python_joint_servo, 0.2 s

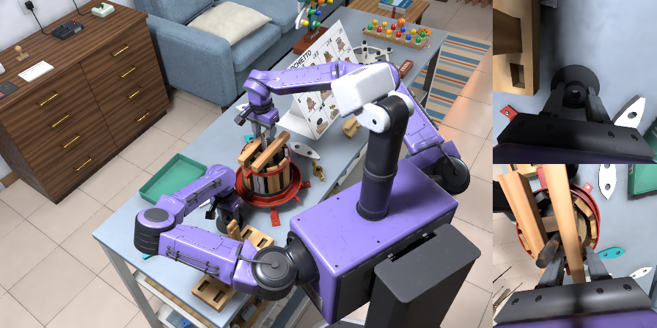R joints 121 7 60 69 99 96 -92, 556 -12 225, 0 0 -100, 91 41 0, 42. L joints 103 44 57 106 -66 -76 14, 477 187 19, 0 0 -100, 91 41 0, 40. Torso joints 723. Base. Camera -360 457 1206, 63 -27 -73, -49 -87 -10
right.servo_j([2.111, 0.114, 1.042, 1.211, 1.734, 1.668, -1.606])
right.gripper.move(0.042)
left.servo_j([1.792, 0.766, 0.992, 1.845, -1.151, -1.320, 0.241])
left.gripper.move(0.040)
torso.move(0.723)
base.move(0.000, 0.000, 0.000)

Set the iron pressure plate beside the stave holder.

right.servo_j([2.109, 0.112, 1.041, 1.207, 1.734, 1.669, -1.608])
right.gripper.move(0.008)
left.servo_j([1.791, 0.766, 0.991, 1.842, -1.150, -1.319, 0.239])
left.gripper.move(0.053)
